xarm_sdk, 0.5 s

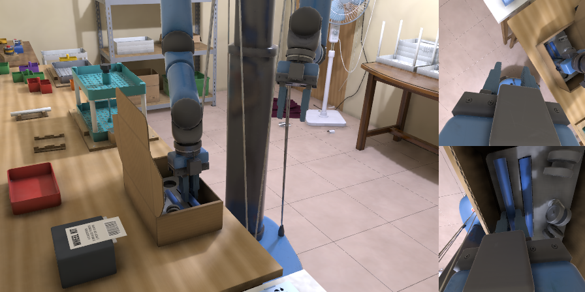R 480 -15 42, 4 4 -100, 71 -71 0, 16. L 414 221 273, 45 0 -89, 0 -100 0, 43. Base. Camera 1355 330 617, -87 -26 -42, -30 95 2
right.set_servo_cartesian([480.3, -15.0, 42.2, 179.9, -3.1, 45.1])
right.set_gripper_position(143)
left.set_servo_cartesian([414.0, 221.0, 273.0, 180.0, -27.0, 0.2])
left.set_gripper_position(387)
base.move(0.0, 0.0, 0.0)

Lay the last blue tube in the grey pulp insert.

right.set_servo_cartesian([477.3, -18.1, 36.0, 179.9, -0.8, 45.1])
right.set_gripper_position(100)
left.set_servo_cartesian([414.0, 220.8, 273.1, 180.0, -27.0, 0.2])
